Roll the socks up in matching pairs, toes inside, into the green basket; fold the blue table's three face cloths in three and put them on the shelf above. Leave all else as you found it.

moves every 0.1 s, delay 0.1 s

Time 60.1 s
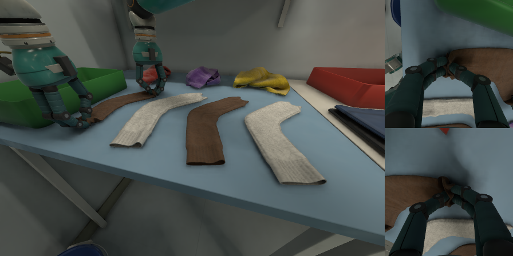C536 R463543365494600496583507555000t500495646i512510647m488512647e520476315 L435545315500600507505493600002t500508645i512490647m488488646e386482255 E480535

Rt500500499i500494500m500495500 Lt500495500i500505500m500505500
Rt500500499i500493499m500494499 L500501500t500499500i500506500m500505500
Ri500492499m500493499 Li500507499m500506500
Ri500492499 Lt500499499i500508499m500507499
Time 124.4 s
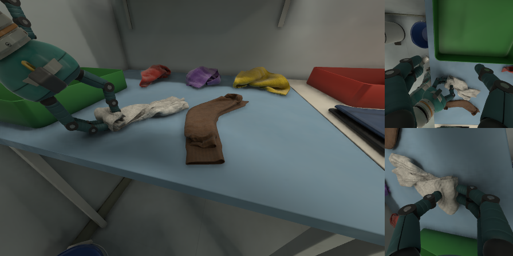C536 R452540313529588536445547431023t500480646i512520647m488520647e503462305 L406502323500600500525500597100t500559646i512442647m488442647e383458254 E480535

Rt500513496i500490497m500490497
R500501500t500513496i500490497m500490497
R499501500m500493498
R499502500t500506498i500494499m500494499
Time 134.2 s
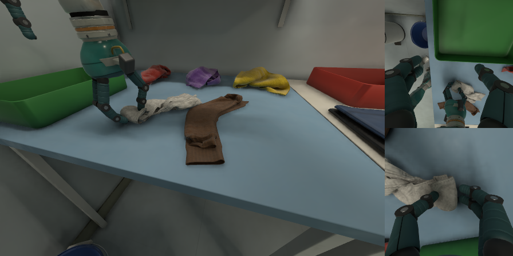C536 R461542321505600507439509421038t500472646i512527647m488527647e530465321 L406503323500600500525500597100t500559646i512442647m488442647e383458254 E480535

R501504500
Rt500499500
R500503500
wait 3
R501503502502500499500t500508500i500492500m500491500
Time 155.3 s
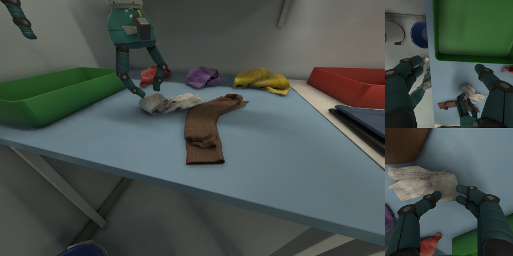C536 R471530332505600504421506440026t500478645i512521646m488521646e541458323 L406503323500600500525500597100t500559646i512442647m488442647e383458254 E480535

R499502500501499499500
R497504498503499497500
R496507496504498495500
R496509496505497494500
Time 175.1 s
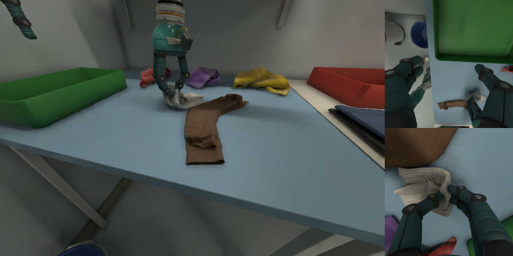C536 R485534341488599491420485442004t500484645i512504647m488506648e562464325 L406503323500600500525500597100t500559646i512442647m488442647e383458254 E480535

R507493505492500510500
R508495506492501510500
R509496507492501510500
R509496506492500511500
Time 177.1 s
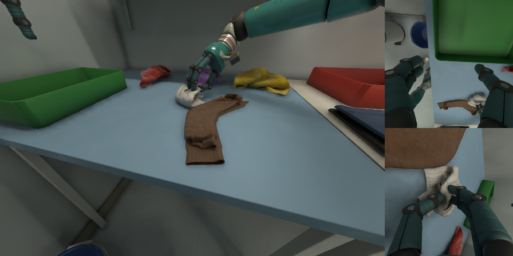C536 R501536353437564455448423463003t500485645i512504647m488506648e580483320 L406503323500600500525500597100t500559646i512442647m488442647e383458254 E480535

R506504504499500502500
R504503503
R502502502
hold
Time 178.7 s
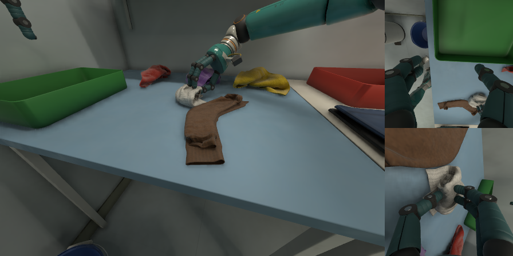C536 R502536354438564456448423463025t500478645i512520647m488520646e580484320 L406503323500600500525500597100t500559646i512442647m488442647e383458254 E480535

R498496499502500497500i500501500
R498496499503500496500
R499496500504500495500
R500496500505500493500
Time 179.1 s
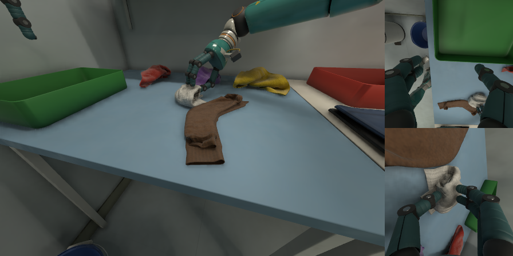C536 R502534354441570459443428460027t500477645i512521646m488522646e581481320 L406503323500600500525500597100t500559646i512442647m488442647e383458254 E480535

R500496500506500491500
R500495500507500490500e501482503
R499494500508500490500e499481503
R498494499508500489500
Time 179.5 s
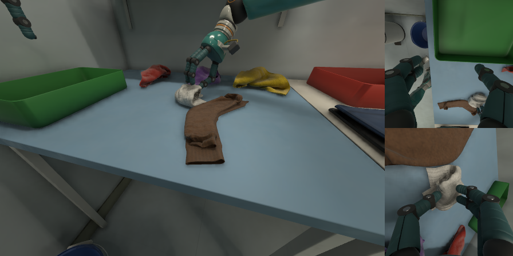C535 R504528353452581467433442454027t500477645i512521646m488522646e583469320 L408498324500600500526500597100t500559646i512442647m488442647e384454255 E480535

R497490498508500489500
R496490497508500488500
R495487497508500487500
R494488496509500487500
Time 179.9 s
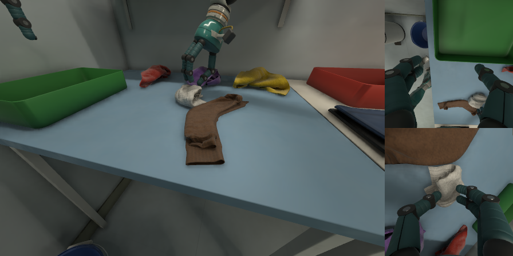C536 R501529353466591476426458448027t500477645i512521646m488522646e580468322 L406503323500600500525500597100t500559646i512442647m488442647e383459254 E480535

R493491495510500487500
R493494495509500487500
R492496495509500486500
R491499494510500486500
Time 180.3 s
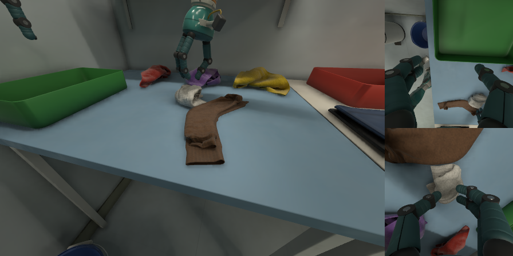C536 R499526352485598489420481444027t500477645i512521646m488522646e574461323 L406503323500600500525500597100t500559646i512442647m488442647e383459254 E480535

R491500493510500486500
R491501493509500487500
R493501496506500492500
hold
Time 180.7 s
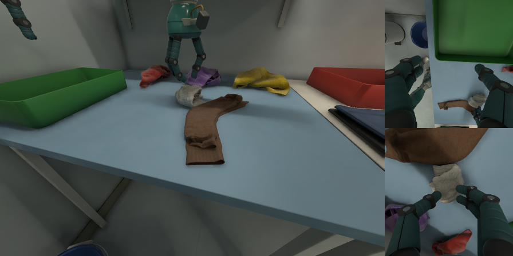C536 R495526349505600504418506443027t500477645i512521646m488522646e562457325 L406503323500600500525500597100t500559646i512442647m488442647e383458254 E480535

R501500500500500499500
hold
hold
R505498499499499501500t500495500i500505500m500505500 L506500500501502500500t500494500i500504500m500504500
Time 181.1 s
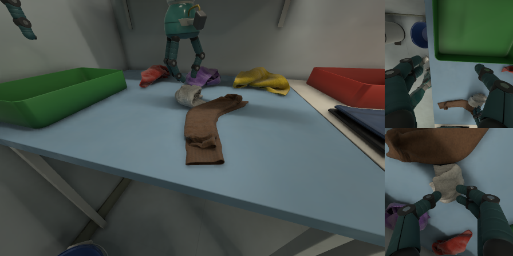C536 R495526349506600504418507443027t500477645i512521646m488522646e562456325 L406503323500600500525500597100t500559646i512442647m488442647e383458254 E480535

R511495498499500502500t500487500i500514500m500513500 L513501500502504500500t500493500i500505500
R520492498498500503500t500480500i500521500m500520500 L522502501502506499500i500505500m500504500
R525490497498500503500t500478500i500523500m500523500 L529502501503507499500t500498500i500505500m500504500
R527491497498500503500m500516500 L532503502504508499500m500505500
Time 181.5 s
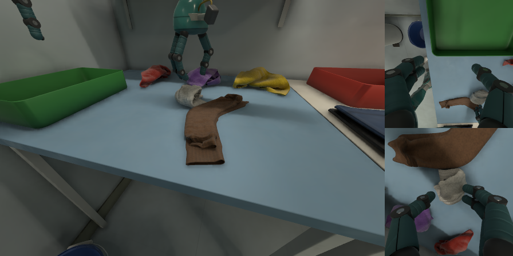C536 R501524348503600502418503442058t500462645i512537647m488537647e568455324 L413503324501600503532497595089t500552646i512447646m488446647e383459254 E480535

R525494496498500502500 L532503503504508498500
R524497497498500502500 L531504505503507498500t500501500i500502500m500501500
R523498498 L531504506503507498500t500495500i500506500m500504500
R522498498499501501500 L531505506503507498500t500499500i500502500m500502500
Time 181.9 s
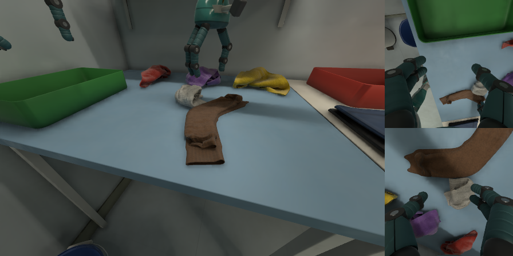C536 R512521347499600500418499442081t500451645i512549647m488548647e580454321 L427505325504600508542491590086t500553646i512450646m488450647e386461258 E480535

R521498497 L531505507504507498500t500494500i500504500m500506500
R520499497e517494492 L530506508503507498500t500501500i500497500m500499500
R520499498500501500500 L529506509503507498500
R519499498 L529507510503507498500
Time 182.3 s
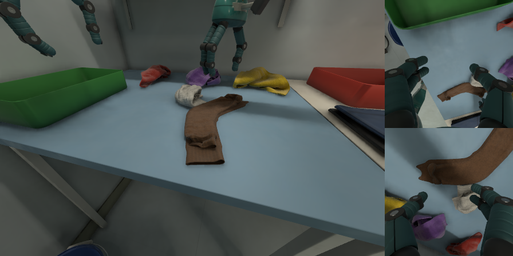C536 R522521345498600499418498443081t500450645i512549647m488548647e591452316 L442507329508599512552485584081t500550646i512451647m488452647e392464264 E480535

R519499498499501500500 L530507510503507498500m500498500
R518500498499501500500 L529507511503507498500
R517500498 L528507511503506498500
R515500498500501501500 L529508510503506498500
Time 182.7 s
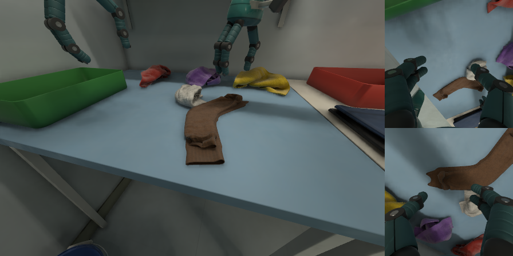C536 R530520345498600498417498444081t500450645i512549647m488548647e597451313 L455510334512598515560480578084t500551646i512450646m488450647e399466269 E480535

R515499498 L529508511503506498500
R514499498 L528509511502506498500
R513500498499500500500 L528509510502506498500
R512500499 L528510510502506499500
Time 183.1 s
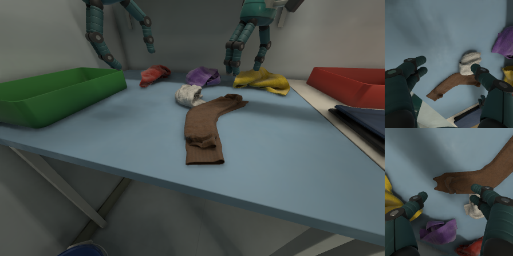C536 R536520344497600498416496445081t500450645i512549647m488548647e602450309 L468514338517597517566476571084t500551646i512450646m488450647e407469274 E480535

R511500499 L528511510502505499500
R511500499 L528512510502505498500
R510500499500500501500 L527513511502505498500
R509500499 L526514511501505498500
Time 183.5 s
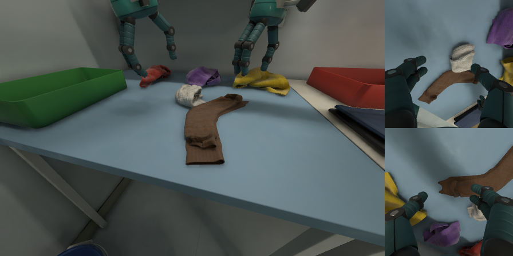C536 R540520343497600498416496445081t500450645i512549647m488548647e605450307 L479519342520596518571473565084t500551646i512450646m488450647e414471278 E480535

R508500499 L527513510501505498500
R507500499499500500500 L525513509502505499500
R506500499 L521512509502504499500
R504500500 L516509507501503499500
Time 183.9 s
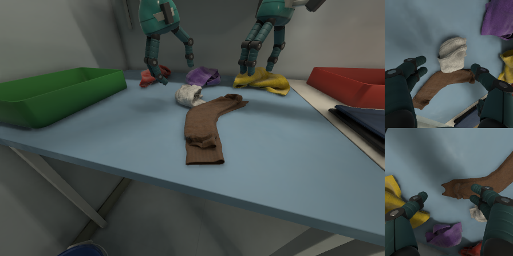C536 R544520343496600497416495445081t500450645i512549647m488548647e608449305 L490524347523596518575470560084t500551646i512450646m488450647e424474281 E480535

R502500500 L511506505
R501500500 L505503502
hold
hold
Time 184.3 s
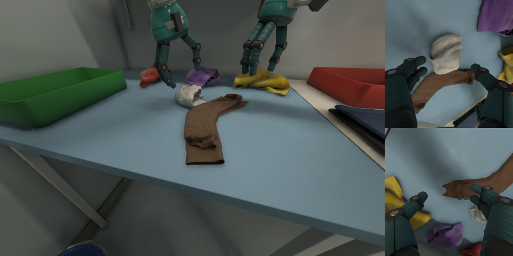C536 R545520343496600497416495445081t500450645i512549647m488548647e608449304 L494527348524595519576470558084t500551646i512450646m488450647e429475282 E480535

L500503501
L500506501
L501509501500499500500
L502512501499498501500
L502513501499498501500
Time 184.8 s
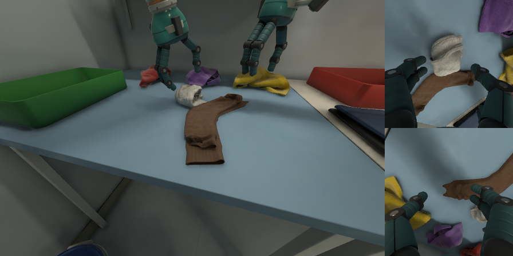C536 R545520343496600497416495445081t500450645i512549647m488548647e608449304 L494529349524595519575470559084t500551646i512450646m488450647e431477282 E480535

L502513501499498501500
L501513501500498501500
L501513501500498501500
L501512501499498500500
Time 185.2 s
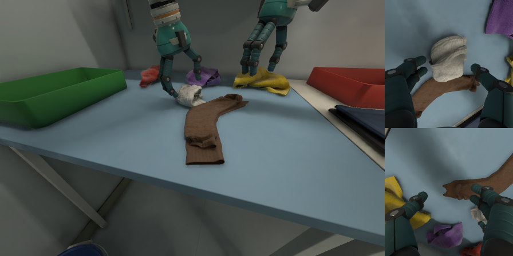C536 R545520343496600497416495445081t500450645i512549647m488548647e608449304 L494535349522596518574472561084t500551646i512450646m488450647e432478282 E480535

L501511501499498500500
L501508501
L501505501
L501503500
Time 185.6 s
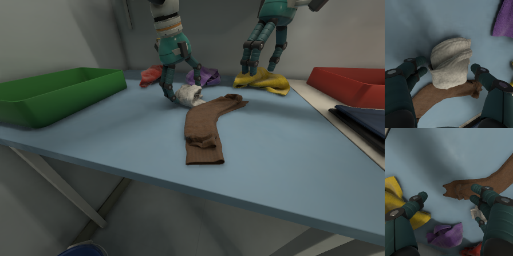C536 R545520343496600497416495445081t500450645i512549647m488548647e608449304 L495539350521596518572472563084t500551646i512450646m488450647e434481282 E480535

hold
hold
hold
Lt500491500i500509500m500508500
Lt500487500i500512500m500512500
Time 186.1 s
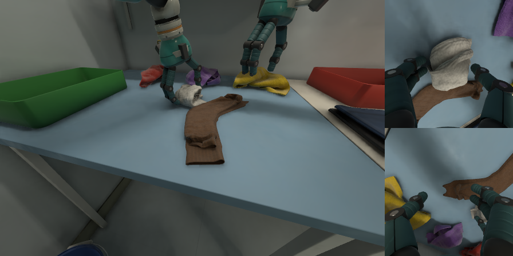C536 R545520343496600497416495445081t500450645i512549647m488548647e608449304 L495540350521596518573472563080t500549646i512452646m488452647e434481282 E480535

Li500512500m500512500
Li500512500m500512500
Lt500492500i500512500m500512500
Lt500489500i500512500m500512500
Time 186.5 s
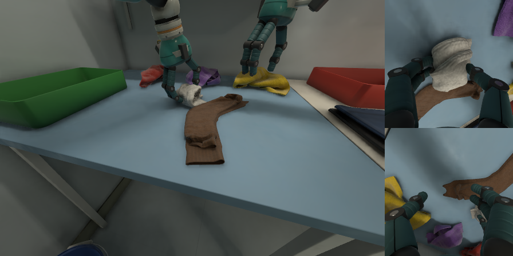C536 R545520343496600497416495445081t500450645i512549647m488548647e608449304 L495540350521596518573472563056t500538646i512465647m488465647e434481282 E480535

Lt500488500i500512500m500512500
Lt500487500i500512500m500513500
Lt500489500i500505500m500506500
Lt500494500i500505500m500505500
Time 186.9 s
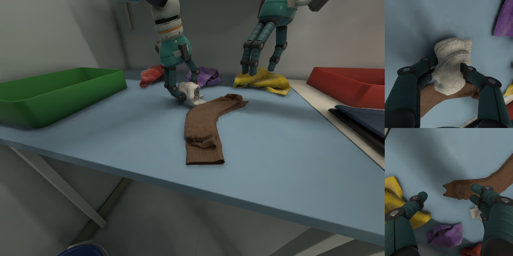C536 R545520343496600497416495445081t500450645i512549647m488548647e608449304 L495540350521596518573472563028t500524646i512479647m488479647e434481282 E480535

Lt500498499m500503499
Lt500495498i500506499m500506498
Lt500491497i500507498m500508498
Lt500491497i500507498m500508498
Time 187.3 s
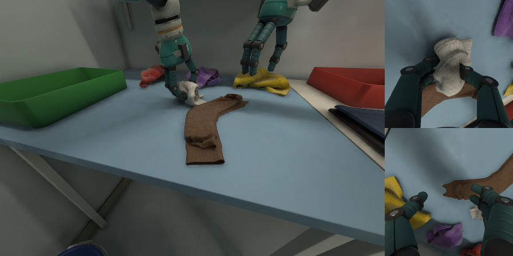C536 R545520343496600497416495445081t500450645i512549647m488548647e608449304 L495540350521596518573472563016t500517645i512484646m488484646e434481282 E480535

hold
L500501500t500496499i500503499m500504499
Lt500497500i500502500m500502500
L501501501t500498500i500501500
L501501501t500498500m500502500
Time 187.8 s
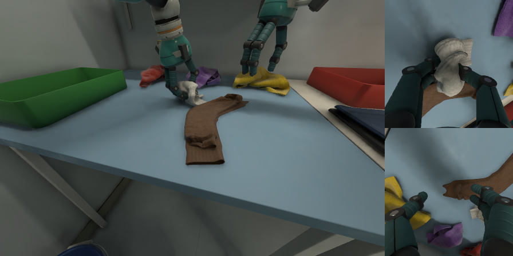C536 R545520343496600497416495445081t500450645i512549647m488548647e608449304 L495540350521596518573472563015t500517645i512485646m488485646e435481282 E480535

L500501500500499500500
L500501500t500499500i500501500
hold
L500501501m500502500
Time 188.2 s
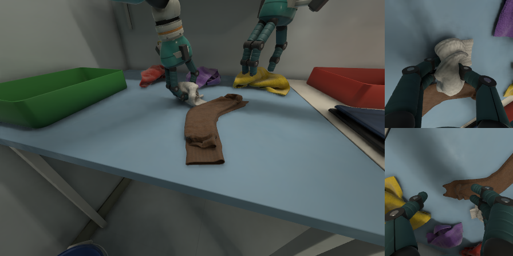C536 R545520343496600497416495445081t500450645i512549647m488548647e608449304 L495541350521596518572472564016t500518646i512485647m488485647e435481282 E480535

L500501501
hold
hold
L501501500
hold
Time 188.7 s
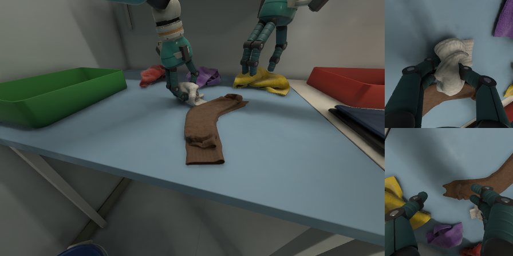C536 R545520343496600497416495445081t500450645i512549647m488548647e608449304 L495541350521596518572472564016t500518646i512484647m488485647e435481282 E480535

L500501501
L500501501
hold
L501501500
hold
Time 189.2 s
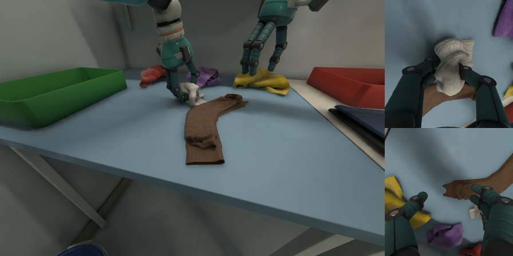C536 R545520343496600497416495445081t500450645i512549647m488548647e608449304 L496541350521596518572472564016t500518646i512484647m488485647e436481282 E480535

L500502500
hold
L500501501
hold
hold
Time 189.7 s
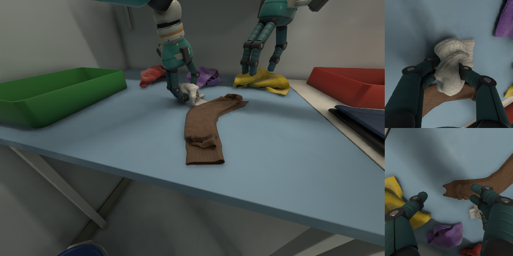C536 R545520343496600497416495445081t500450645i512549647m488548647e608449304 L496542350521596518572472564016t500518646i512484647m488485647e436481282 E480535

hold
hold
L500497500499500502500
L500492499497500503500
L500487499496500505500
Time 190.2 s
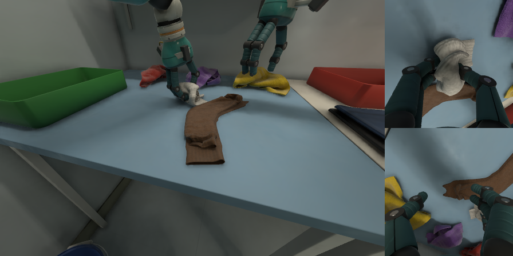C536 R545520343496600497416495445081t500450645i512549647m488548647e609449304 L496540351519597517573474564016t500518646i512484647m488485647e437481282 E480535

L500483499495500506500
L499480499494500506500
L498480498494501506500
L497481497496501506500
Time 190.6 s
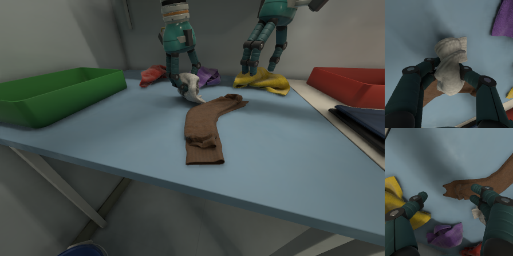C536 R545520343496600497416495445081t500450645i512549647m488548647e608449304 L495532350510599508575487565016t500518646i512484647m488485647e445473284 E480535

L496482496496502505500
L495482496496503505500
L496482496496503504500
L496484495497503503500
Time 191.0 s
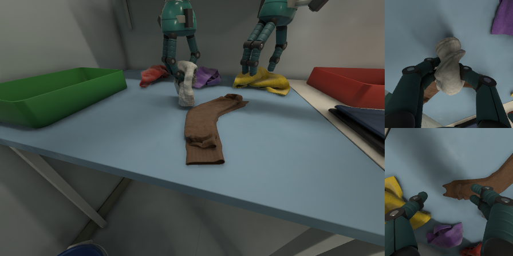C536 R545520343496600497416495445081t500450645i512549647m488548647e608449304 L493525348504600503577495563016t500518646i512484647m488485647e448468285 E480535

L495486495498504503500
L495489497499503502500
L497492498499502501500
hold
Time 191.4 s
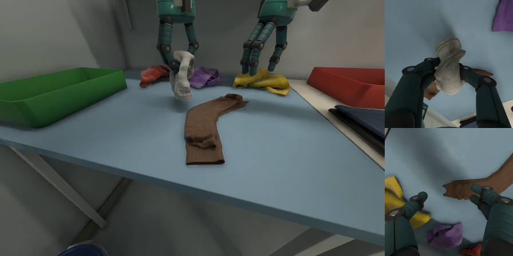C536 R545520343496600497416495445081t500450645i512549647m488548647e609449304 L491519346500600500580500560016t500518646i512484647m488485647e448464285 E480535

hold
hold
hold
L500500499
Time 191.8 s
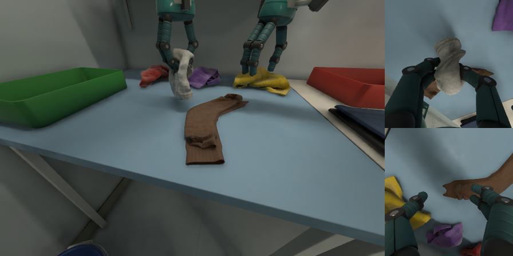C536 R545520343496600497416495445081t500450645i512549647m488548647e608449304 L491519346500600500580500559016t500518646i512484647m488485647e448464285 E480535

hold
hold
hold
hold
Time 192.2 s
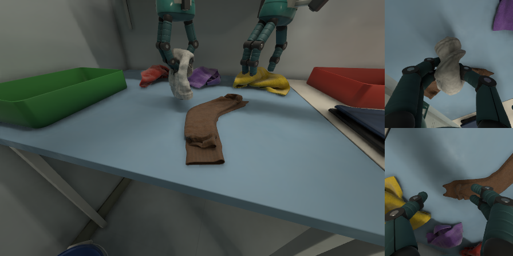C536 R545520343496600497416495445081t500450645i512549647m488548647e608449304 L491519346500600500580500559016t500518646i512484647m488485647e448464285 E480535

hold
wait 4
L496497500500502500500
L491493499500504500500
L485488497500507500500
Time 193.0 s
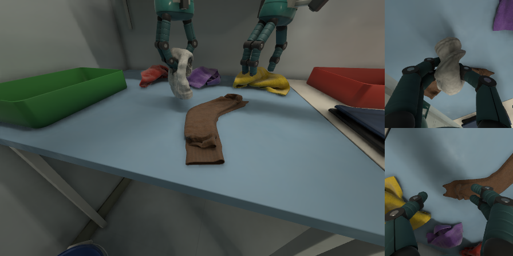C536 R545520343496600497416495445081t500450645i512549647m488548647e608449304 L490518346500600500581500558016t500518646i512484647m488485647e447464285 E480535

L482485496500509500500
L479484496500510500500
L478485496500510500500
L478486496499511500500
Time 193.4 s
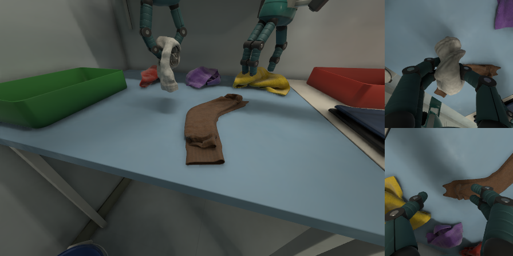C536 R545520343496600497416495445081t500450645i512549647m488548647e609449304 L480511344500600500589500545016t500518646i512484647m488485647e436461284 E480535

L478487497499511500500
L477487497500512500500
L475488497500512500500
L474492497500513500500
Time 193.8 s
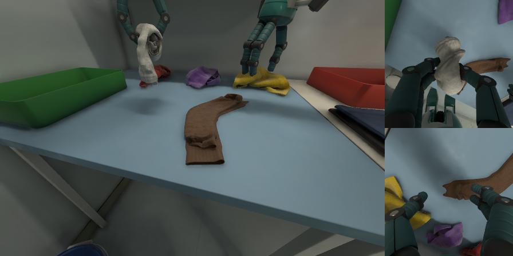C536 R545520343496600497416495445081t500450645i512549647m488548647e608449304 L470506343500600500596500528016t500518646i512484647m488485647e427458282 E480535

L474494497500514501500
L474496497500514501500
L473497498500514501500
L474499498500516501500
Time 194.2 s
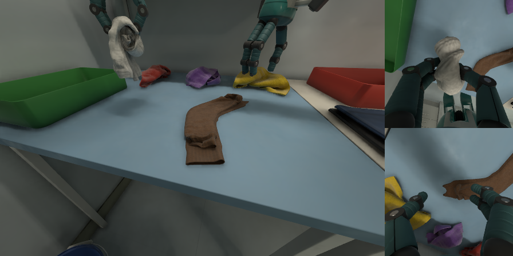C536 R545520343496600497416495445081t500450645i512549647m488548647e609449304 L460504342499600500599501510016t500518646i512485647m488485647e421457280 E480535

L474499498500517501500
L474499498500517502500
L474499498500517502500
L475499498501517502500
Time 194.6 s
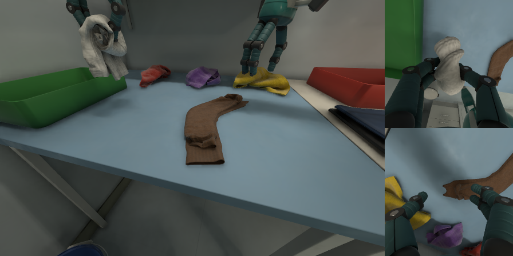C536 R545520343496600497416495445081t500450645i512549647m488548647e609449304 L449503341497600501599503485016t500518646i512485647m488485647e413457277 E480535

L475499498501517502500
L476499498501517502500
L477499499501517503500
L476499500501517503500
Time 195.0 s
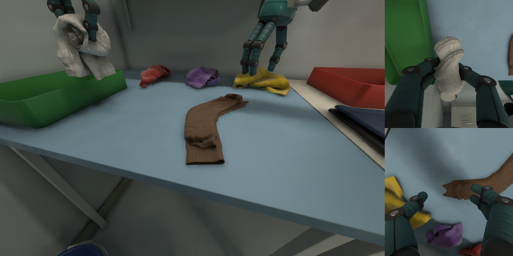C536 R545520343496600497416495445081t500450645i512549647m488548647e609449304 L438503340495600503592506460016t500518646i512485647m488485647e406457274 E480535

L476500501501517502500
L475500501501517502500
L475500501501517503500
L474500502501518503500
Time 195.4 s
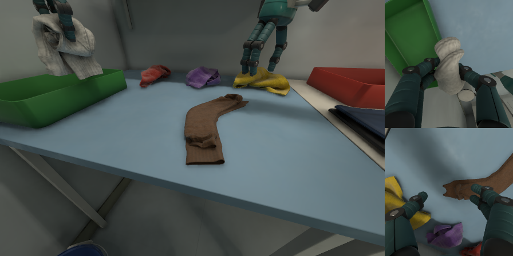C536 R545520343496600497416495445081t500450645i512549647m488548647e609449304 L427503340493600506578510438016t500518646i512485647m488486647e401456270 E480535

L473500503501517502500
L473500504502517502500
L473501504502517502500
L475502503502517501500
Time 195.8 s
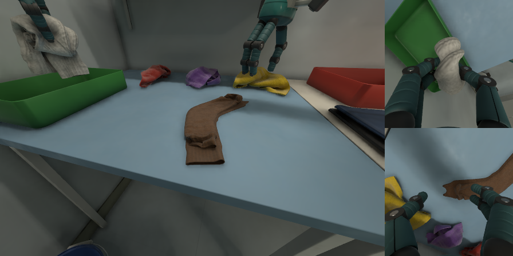C536 R545520343496600497416495445081t500450645i512549647m488548647e609449304 L414503342492599511556514419016t500518646i512485647m488486647e395456266 E480535

L475503503502517501500
L476503504503517501500
L478504504503517502500
L481507503504517502500
